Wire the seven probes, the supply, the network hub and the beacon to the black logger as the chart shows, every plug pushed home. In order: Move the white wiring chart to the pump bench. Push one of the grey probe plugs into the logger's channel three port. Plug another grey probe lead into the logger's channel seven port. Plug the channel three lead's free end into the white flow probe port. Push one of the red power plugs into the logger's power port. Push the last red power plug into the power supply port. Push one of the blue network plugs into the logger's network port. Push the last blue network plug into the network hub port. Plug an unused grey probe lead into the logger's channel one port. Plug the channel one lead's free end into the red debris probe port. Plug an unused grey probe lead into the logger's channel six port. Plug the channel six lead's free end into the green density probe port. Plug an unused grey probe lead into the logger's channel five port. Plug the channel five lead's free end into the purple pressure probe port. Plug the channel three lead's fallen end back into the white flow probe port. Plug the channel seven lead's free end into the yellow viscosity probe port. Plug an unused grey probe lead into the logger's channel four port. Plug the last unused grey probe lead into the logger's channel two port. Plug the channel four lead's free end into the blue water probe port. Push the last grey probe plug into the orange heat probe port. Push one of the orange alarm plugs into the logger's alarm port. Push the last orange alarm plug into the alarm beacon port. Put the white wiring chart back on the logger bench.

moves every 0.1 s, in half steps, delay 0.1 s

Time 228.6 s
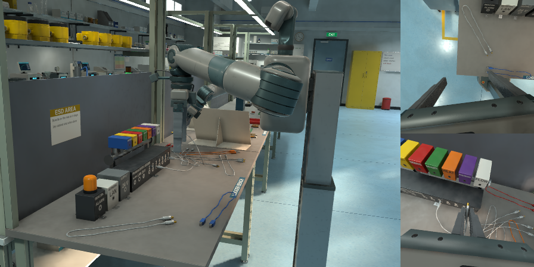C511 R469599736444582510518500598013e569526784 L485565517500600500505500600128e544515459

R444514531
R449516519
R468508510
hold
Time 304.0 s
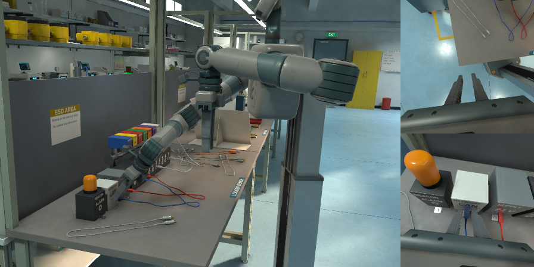C511 R418639590444582516527500596027e486566657 L506565508500600500527500596027e579508468

hold
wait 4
R503496503
hold
hold
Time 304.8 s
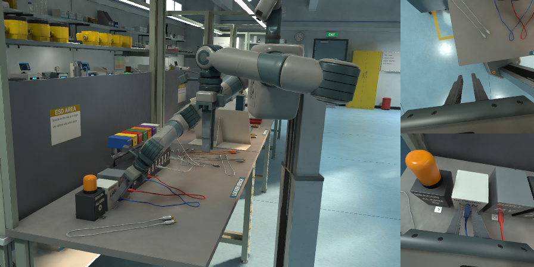C511 R419639590444582516527500596027e486566657 L506565508500600500527500596027e580508468

hold
R514480498 L498504507499490502500
R528462495e489492507 L492510515499476504500
R547450489e490492509 L484520525500458508500
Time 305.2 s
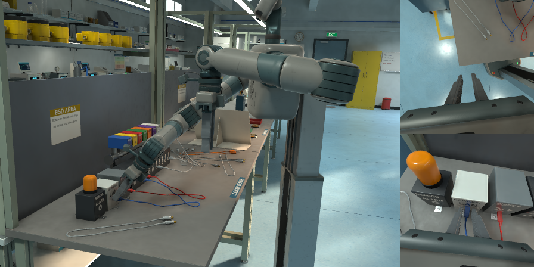C511 R420638590444582516527500596027e486566658 L505565508499600500524500597027e580508468

R563452489e493496506 L476528534501444510500
R585458493499500498500 L471534537501432512500
R598462509499500496500 L469538539499426513500
R591462552498500492500 L469540539497422513500
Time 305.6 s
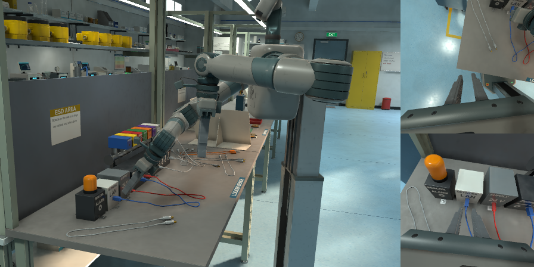C511 R432630588445582515527500596027e484565661 L501571514494600499488501599027e576508467

R572456596497502488500e484518600 L469540539495422514500
R556452628498502486500e478510624 L467538540495422514500
R551450640498502486500e481504629 L467538540493422512500
R547450641498502486500e486500630 L469538538492422510500
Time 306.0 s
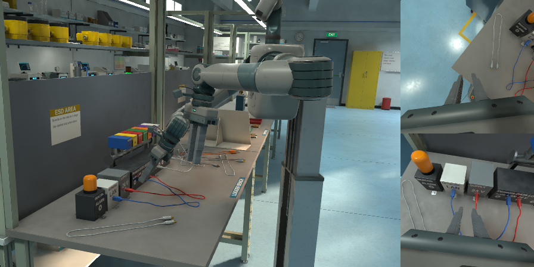C511 R445622604450586513526501596027e482569677 L495579520488599491442501582027e565506467

R545450641498502486500e475470635 L472540535492422508500
R540448640498500486500e457426640 L474540534490422509500e380500524
R537448643498500484500e446386645 L476540535488422508500e373502535
R534448646498502484500e453364648 L475538536487422506500e370508542
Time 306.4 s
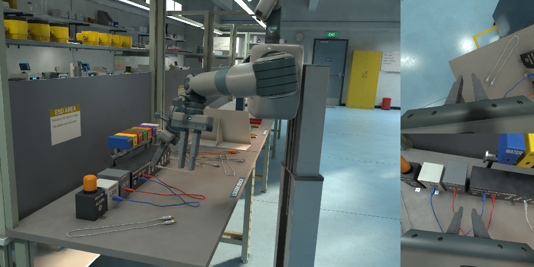C511 R452613628456589511526501597027e478565702 L489587526490597480411501545027e545507470

R532448649497502482500e478378649 L475538538486422504500e376516548
R530448647497502482500e510410651 L477538537488422503500e384520552
R527448646497502482500e535436652 L479538539488422501500
R523448647497502482500e554442651 L479538539487420499500
